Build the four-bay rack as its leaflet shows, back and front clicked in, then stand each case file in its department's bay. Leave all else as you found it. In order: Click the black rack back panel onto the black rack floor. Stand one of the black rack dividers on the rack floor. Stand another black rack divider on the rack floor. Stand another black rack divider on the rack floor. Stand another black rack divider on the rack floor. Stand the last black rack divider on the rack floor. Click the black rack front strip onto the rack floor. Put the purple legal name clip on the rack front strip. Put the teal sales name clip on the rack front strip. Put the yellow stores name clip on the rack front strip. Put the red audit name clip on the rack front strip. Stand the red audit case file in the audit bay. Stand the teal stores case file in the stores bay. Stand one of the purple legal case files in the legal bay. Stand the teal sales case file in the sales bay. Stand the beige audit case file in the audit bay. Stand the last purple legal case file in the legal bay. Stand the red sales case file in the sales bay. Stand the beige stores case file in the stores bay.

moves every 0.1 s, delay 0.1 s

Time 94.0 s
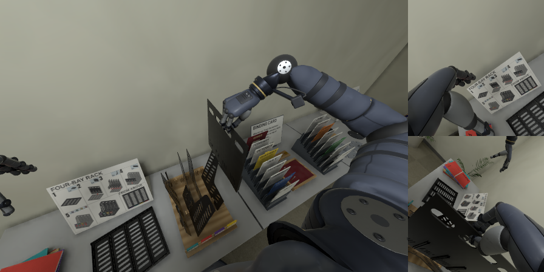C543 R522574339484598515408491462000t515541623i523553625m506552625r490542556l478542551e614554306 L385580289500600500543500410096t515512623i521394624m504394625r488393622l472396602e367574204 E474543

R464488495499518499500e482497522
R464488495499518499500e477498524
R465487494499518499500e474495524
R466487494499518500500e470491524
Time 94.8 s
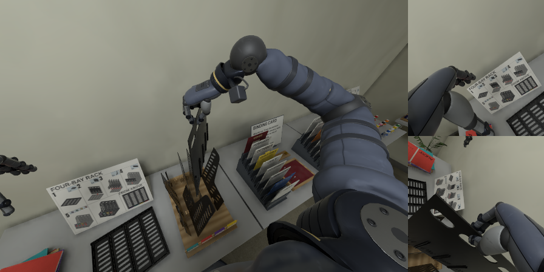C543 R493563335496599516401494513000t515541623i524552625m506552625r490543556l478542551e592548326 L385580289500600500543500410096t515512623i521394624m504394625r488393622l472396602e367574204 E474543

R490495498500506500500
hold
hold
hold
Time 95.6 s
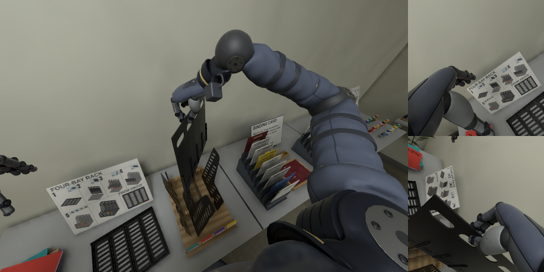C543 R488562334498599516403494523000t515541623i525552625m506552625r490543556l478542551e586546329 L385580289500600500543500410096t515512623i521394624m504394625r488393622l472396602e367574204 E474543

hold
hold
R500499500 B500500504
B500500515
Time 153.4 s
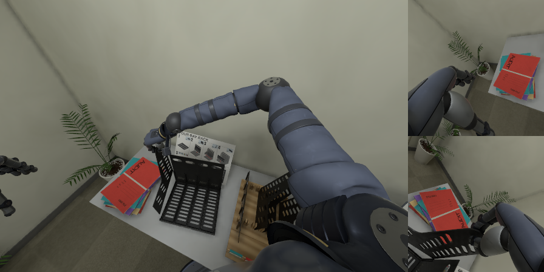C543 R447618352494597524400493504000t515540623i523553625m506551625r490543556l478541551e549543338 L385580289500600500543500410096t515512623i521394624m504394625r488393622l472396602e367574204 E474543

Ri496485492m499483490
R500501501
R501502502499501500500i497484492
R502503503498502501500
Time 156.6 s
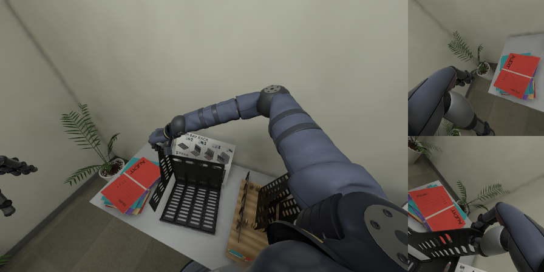C543 R449622357491597522402487515000t514540623i523552625m507551625r490543556l478541551e552549338 L385580289500600500543500410096t515512623i521394624m504394625r488393622l472396602e367574204 E474543

hold
R500501499
R500503499m498481488
R500505500
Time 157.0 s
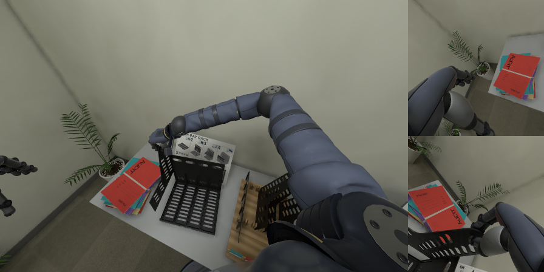C543 R449622357491597522402487515000t514540623i523552625m507551625r490543556l478541551e552549338 L385580289500600500543500410096t515512623i521394624m504394625r488393622l472396602e367574204 E474543

R500506500
R501506500m499482489
R500505500
R500504500e498500500
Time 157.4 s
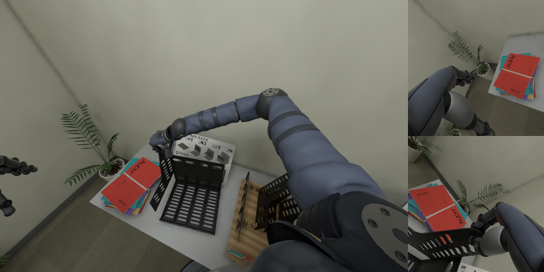C543 R449625357491597522402487515000t514540623i523552625m505551625r490543556l478541551e552551338 L385580289500600500543500410096t515512623i521394624m504394625r488393622l472396602e367574204 E474543

R500503499
hold
hold
R501511500
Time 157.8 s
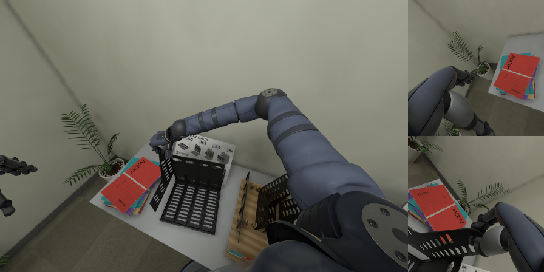C543 R449626357491597522402487515000t514540623i523552625m505551625r490543556l478541551e551551339 L385580289500600500543500410096t515512623i521394624m504394625r488393622l472396602e367574204 E474543

R501522500500499500500
R501530499
R500532500
R500533500500499500500
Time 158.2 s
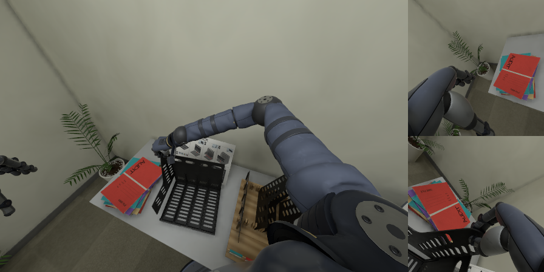C543 R449636357491597522402487514000t514540623i523552625m505551625r490543556l478541551e550557338 L385580289500600500543500410096t515512623i521394624m504394625r488393622l472396602e367574204 E474543

R501532499
R501529499
R501523500
R500512500
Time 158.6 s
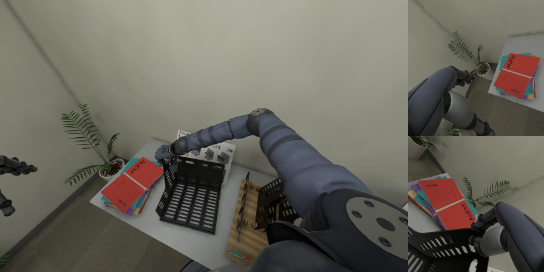C543 R449650357491597522402487513000t514540623i523552625m505551625r490543556l478541551e548567337 L385580289500600500543500410096t515512623i521394624m504394625r488393622l472396602e367574204 E474543

hold
hold
hold
R501501500e498496501
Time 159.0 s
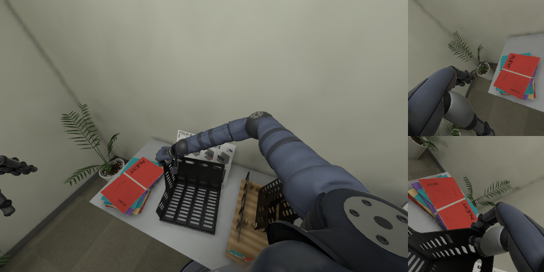C543 R449651357490597522402487513000t514540623i523552625m505551625r490543556l478541551e548570337 L385580289500600500543500410096t515512623i521394624m504394625r488393622l472396602e367574204 E474543

R501503500e499500500
R500504500e500504499
R500505500e499504499
R500506500501499500500e499503499
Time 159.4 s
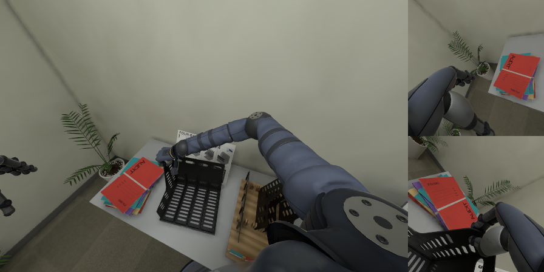C543 R449653357490597522402487513000t514540623i523552625m505551625r490543556l478541551e547570337 L385580289500600500543500410096t515512623i521394624m504394625r488393622l472396602e367574204 E474543

R501506500
R501505500
R501505500
R501504500
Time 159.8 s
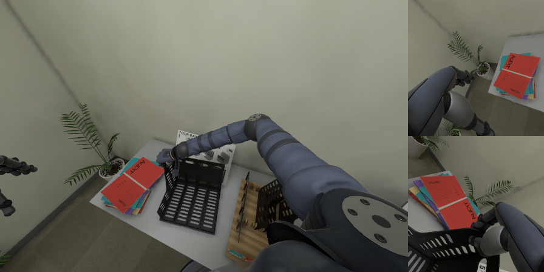C543 R449656357490597523402487512000t514540623i523552625m505551625r490543556l478541551e547572336 L385580289500600500543500410096t515512623i521394624m504394625r488393622l472396602e367574204 E474543

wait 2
Rt501519492i499491496m500490494
Rt500502500i500499500m500499500
R500501500t500499500i500501500m500501500
Rt500498500i500503500m499502500
Rt500497499i500504499m499504499
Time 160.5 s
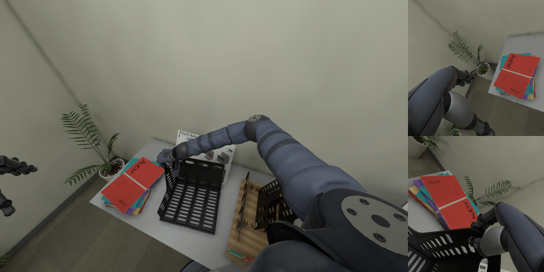C543 R449656357490597523402487513000t515538624i523554625m506552626r490543556l478541551e547573336 L385580289500600500543500410096t515512623i521394624m504394625r488393622l472396602e367574204 E474543

Rt500493500i500507500m499509500r500499502l500499502
Rt500493500i500507500m500509500r500499504l500499503
R500500500t500496501r500498507
Rm501502500l501499505
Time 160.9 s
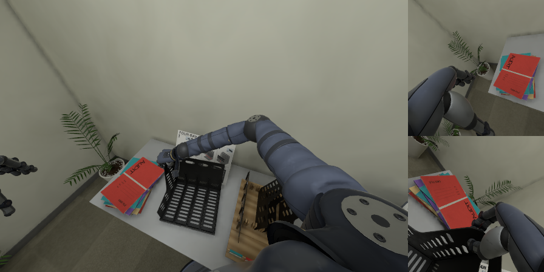C543 R449657357490597522402487513012t515533624i523560625m505560625r490542557l478541553e547573336 L385580289500600500543500410096t515512623i521394624m504394625r488393622l472396602e367574204 E474543

Rm501500500r500500503
Rr500500502l500500503
Rr500500502l500500502
Rr500500502l500500502
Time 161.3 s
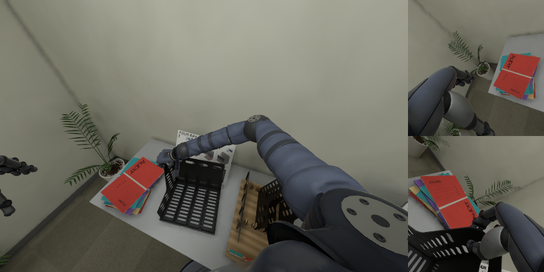C543 R449657357490597522402487512016t515531624i523562625m506562625r490541564l478540558e547573336 L385580289500600500543500410096t515512623i521394624m504394625r488393622l472396602e367574204 E474543

Rr500500502
R500494500
R500482500
R501471500
R501467499
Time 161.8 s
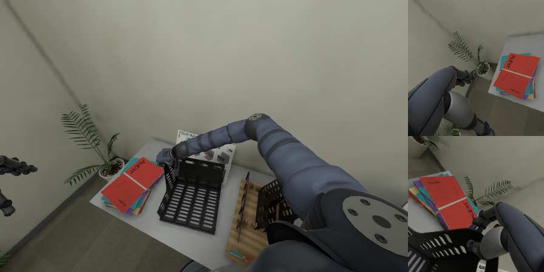C543 R449653357490597523402487512016t515531624i523562625m506562625r490541565l478540559e547571337 L385580289500600500543500410096t515512623i521394624m504394625r488393622l472396602e367574204 E474543

R506466498t500498500i500502500m500502500
R514467495500501500500e520477502
R523466492500502500500e527476501
R529463491500503500500 Le500502501
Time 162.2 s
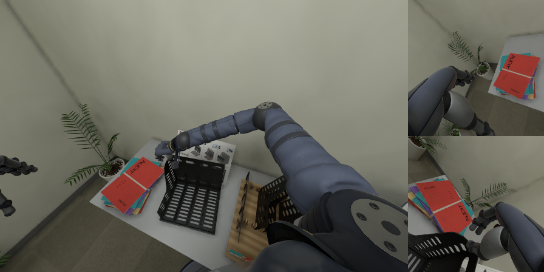C543 R452639356490597523402487513018t515530624i523564625m506564625r490541566l478540559e553561338 L385581289500600500543500410096t515512623i521394624m504394625r488393622l472396602e368574204 E474543

R533462489499503500500
R533460489500503500500
R530466489500503499500
R523472492500503499500
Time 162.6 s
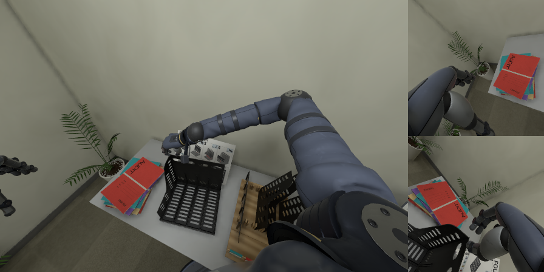C543 R466622351491597524402486518020t515529624i523564625m506564625r490541566l478540559e569551336 L385580289500600500543500410096t515512623i521394624m504394625r488393622l472396602e367574204 E474543

R515482495
R506492498
R501498500499500500500
hold
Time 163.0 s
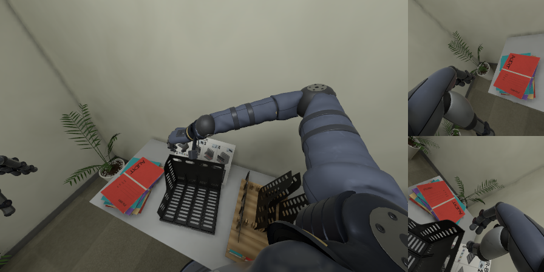C543 R473613349492597524403487520020t515529624i523564625m506564625r490541566l478540559e577546333 L385580289500600500543500410096t515512623i521394624m504394625r488393622l472396602e367574204 E474543

R500500500
B500500496
B500500483
B500500464
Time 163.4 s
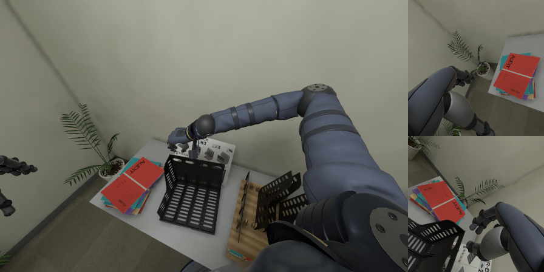C543 R473613349492597523403487520020t515529624i523564625m506564625r490541566l478540559e577546333 L385580289500600500543500410096t515512623i521394624m504394625r488393622l472396602e367574204 E474543

R502500501 L502500502 B500500451
B500500449
R503500502 B500500457
R501500500 B500500473
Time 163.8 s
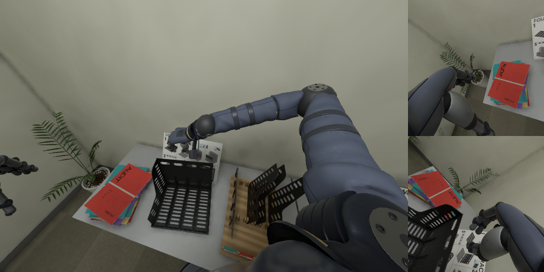C543 R473613349492597523403487520020t515529624i523564625m506564625r490541566l478540559e578546333 L385580289500600500543500410096t515512623i521394624m504394625r488393622l472396602e367574204 E474543

R498499498
R495499497 L496500496
hold
hold
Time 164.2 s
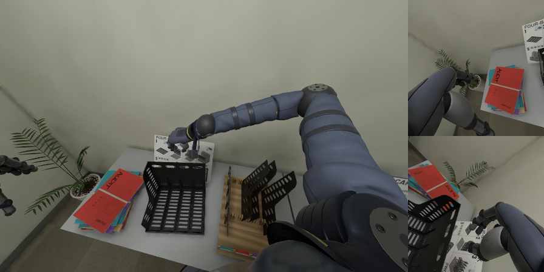C543 R473613349491597523403487520020t515529624i523564625m506564625r490541566l478540559e577546333 L385580289500600500543500410096t515512623i521394624m504394625r488393622l472396602e367574204 E474543

hold
hold
hold
hold
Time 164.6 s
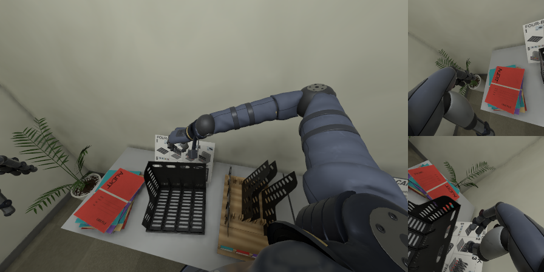C543 R473614349492597523403487520020t515529624i523564625m506564625r490541566l478540559e577546333 L385580289500600500543500410096t515512623i521394624m504394625r488393622l472396602e367574204 E474543

hold
R510504498498500499500
R523509497495500499500
R536514496492500499500
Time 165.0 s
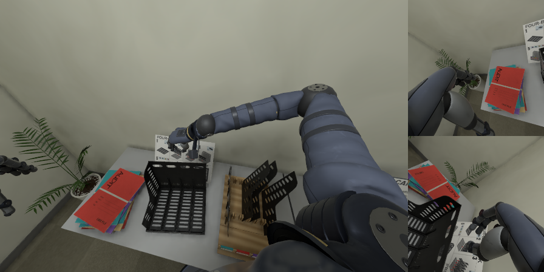C543 R475614349492597522403488520020t515529624i523564625m506564625r490541566l478540559e579546333 L385580289500600500543500410096t515512623i521394624m504394625r488393622l472396602e368574204 E474543

R545518494489500498500
R549520492488500498500
R549520492488500498500
R547520493489500498500
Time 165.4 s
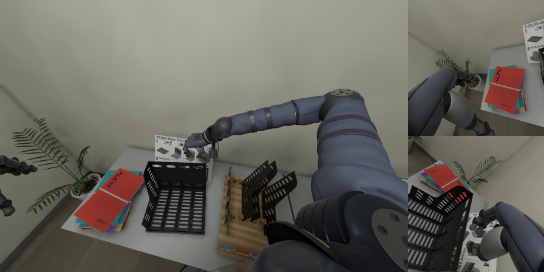C543 R492622345495600508403493522020t515529624i523564625m506564625r490541566l478540559e592547326 L385580289500600500543500410096t515512623i521394624m504394625r488393622l472396602e367574204 E474543

R546520493489501498500
R549521493488500497500
R551521493488500497500
R545520493489500498500
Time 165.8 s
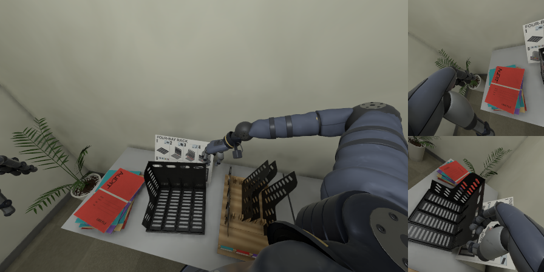C543 R514631341497600491403500523020t515529624i523564625m506564625r490541566l478540559e607551315 L385580289500600500543500410096t515512623i521394624m504394625r488393622l472396602e367574204 E474543

R537519494491500498500
R524520497494500498500
R512520499497500499500
R504513500
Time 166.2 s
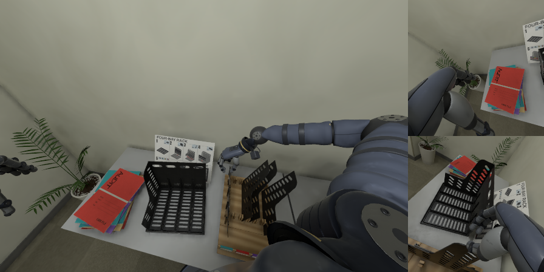C543 R530639338500597477403505523020t515529624i523564625m506564625r490541566l478540559e612555308 L385580289500600500543500410096t515512623i521394624m504394625r488393622l472396602e367574204 E474543

hold
hold
hold
R501507499
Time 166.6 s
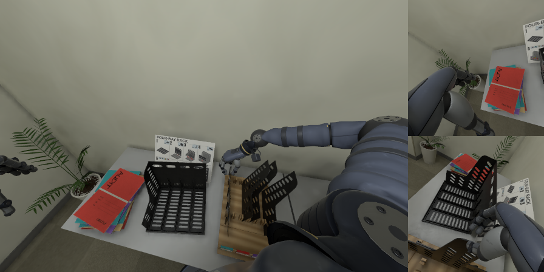C543 R531643338500597476403506523020t515529624i523564625m506564625r490541566l478540559e612555308 L385580289500600500543500410096t515512623i521394624m504394625r488393622l472396602e367574204 E474543

R501515499
R502519499
R502519499500499500500
R502518499
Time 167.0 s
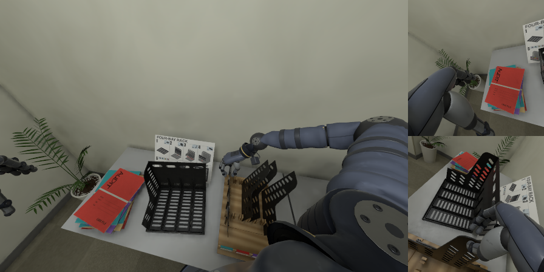C543 R532648338500597476403506523020t515529624i523564625m506564625r490541566l478540559e611557310 L385580289500600500543500410096t515512623i521394624m504394625r488393622l472396602e367574204 E474543

R502515498
R502509499
hold
R500500500
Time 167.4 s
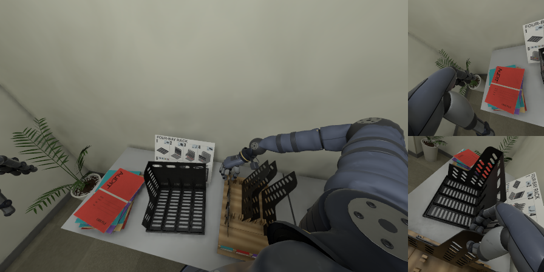C543 R533654337500597476403506522020t515529624i523564625m506564625r490541566l478540559e609559312 L385580289500600500543500410096t515512623i521394624m504394625r488393622l472396602e367574204 E474543

Rt500505500i500498500m500496500
Ri500497500m500495500
Rt500505500
Rt500505500i500497500m500495500
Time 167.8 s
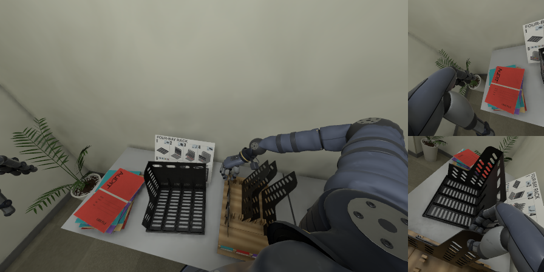C543 R533655337500597477403506522013t515533624i523562625m506560625r490541566l478540559e609559312 L385580289500600500543500410096t515512623i521394624m504394625r488393622l472396602e367574204 E474543

Rt500504500i500497500m500495500
Rt500504500i500497500m500495500
Rt500505500i500496500m500495500
Rt500505500i500496500m500495500
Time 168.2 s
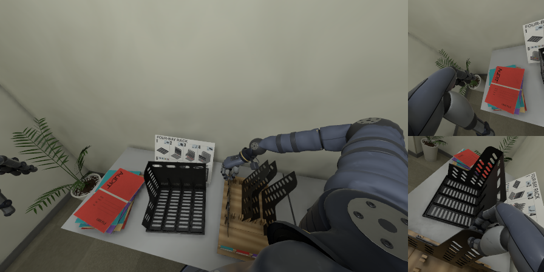C543 R533654337500597477403506522004t515538624i523559625m506555625r490541566l478540559e609559312 L385580289500600500543500410096t515512623i521394624m504394625r488393622l472396602e367574204 E474543

Rt501500500m500499500
Rt500499499i500496500m500500499
Ri500496500
Ri500496500
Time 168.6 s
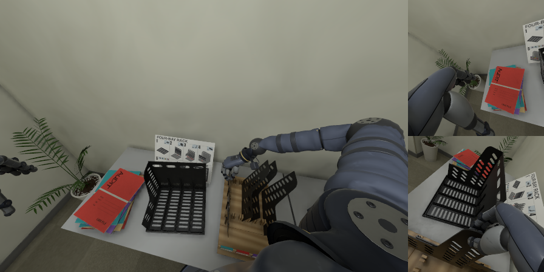C543 R533654337500597477403506522002t515538625i524555625m506554626r490541566l478540559e609559312 L385580289500600500543500410096t515512623i521394624m504394625r488393622l472396602e367574204 E474543

Rt501508498i499498499m500497499
Rt503523491i498493496m499490495r500500498l501500498
Rt505535483i496486493m499484491r500500497
Rt505536480i496483491m498482489l501500497
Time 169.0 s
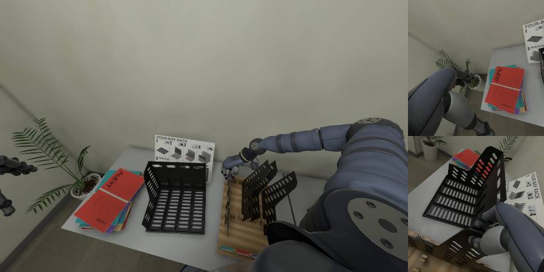C543 R533655337500597477403506522000t515540624i523554625m506553625r490541565l479540558e609559312 L385580289500600500543500410096t515512623i521394624m504394625r488393622l472396602e367574204 E474543

Rt505534481i497482491r500500497
Rr500500497l501500498
Rl500500498
Rr500500497l500500498
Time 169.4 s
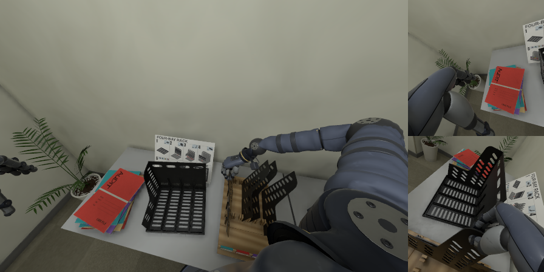C543 R533655337500597477403506522000t515542623i520554625m507553625r490540561l479540555e609559312 L385580289500600500543500410096t515512623i521394624m504394625r488393622l472396602e367574204 E474543

hold
Rr500501497l500501498
hold
R500498500
R499489500t504533482r500501498l500501498
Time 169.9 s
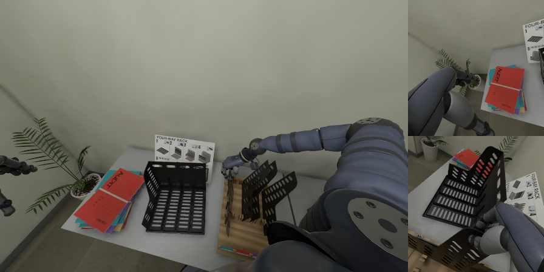C543 R533655337500597477403506522000t515542623i519554625m507553625r490541558l479541553e609559312 L385580289500600500543500410096t515512623i521394624m504394625r488393622l472396602e367574204 E474543

R497478500
R497473501
R497471501t503533481r499501499
R497470502499500500500
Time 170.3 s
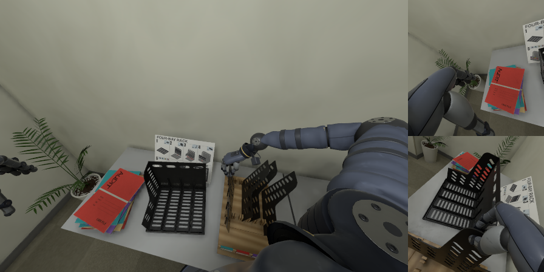C543 R532645338500597477403506522000t515542623i519554625m507552624r490542556l478541551e612557309 L385580289500600500543500410096t515512623i521394624m504394625r488393622l472396602e367574204 E474543

R497469504
R496462509498500501500
R495456512e502491499
R491458510498500501500e499491503
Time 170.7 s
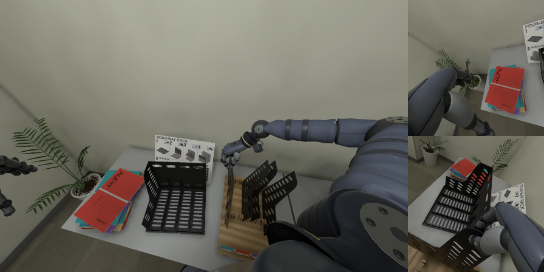C543 R530630341499597475403505522000t515542623i519554625m507552624r490542556l478541551e614555306 L385580289500600500543500410096t515512623i521394624m504394625r488393622l472396602e367574204 E474543

R483465505498498502500t502532482i500481491m498482489r500501500e494492507
R470477496499496503500e488494514
R458486488500495505500e482495519
R452492484501494506500i498483492m499483490e479496522
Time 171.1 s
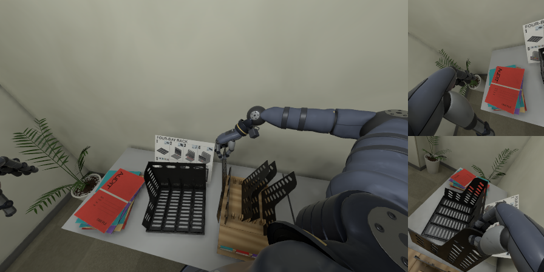C543 R520617341497596474402502518000t515541623i522554625m505552624r490543556l478541551e611552310 L385581289500600500543500410096t515512623i521394624m504394625r488393622l472396602e367574204 E474543

R450492484501494506500e475496524
R450492485501495506500e473495524
R451493486501495506500e469496524
R450495491501496505500e463496525
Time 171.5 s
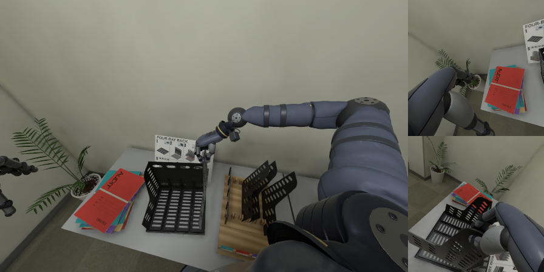C543 R498614334491596475401493510000t515541623i523553625m506552625r490543556l478541551e601549320 L385581289500600500543500410096t515512623i521394624m504394625r488393622l472396602e367574204 E474543

R448497496500498503500e456496526
R447500501500499501500e453495524
R447502505
R448502507
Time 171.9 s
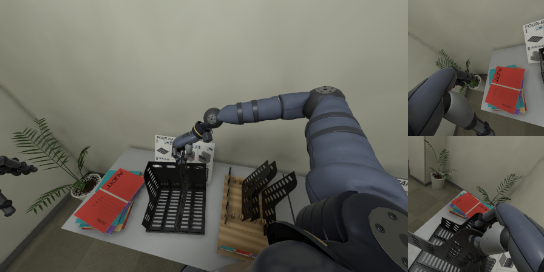C543 R475613333489596475401490506000t515541623i523553625m506552625r490543556l478541551e582547331 L385580289500600500543500410096t515512623i521394624m504394625r488393622l472396602e367574204 E474543

R448501507501501500500
R450502506e448500510
R453503506e452501506
R464506508
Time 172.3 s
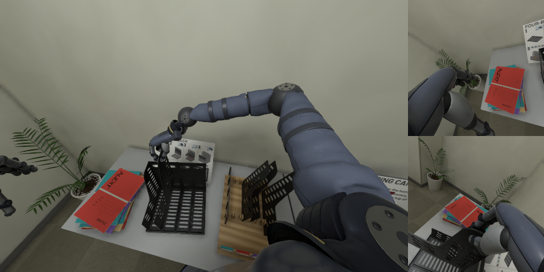C543 R452614336489596475401491506000t515541623i523553625m506552625r490543556l478541551e560548338 L385581289500600500543500410096t515512623i521394624m504394625r488393622l472396602e367575204 E474543

R477509509t501532482i497484492m498482488
R490506507
hold
R502500501i496487494m498482489
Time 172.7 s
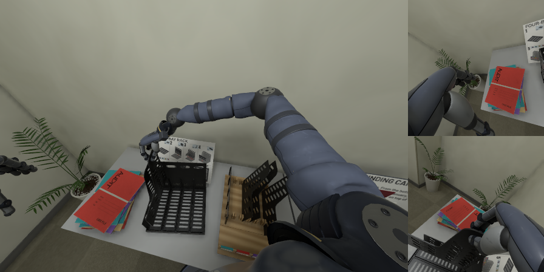C543 R444617339489596475401491507000t515541623i524553624m507552624r490543556l478541551e548551338 L385580289500600500543500410096t515512623i521394624m504394625r488393622l472396602e368574204 E474543

hold
R500500501
R500504505499500499500i497484492
R501509510498499499500
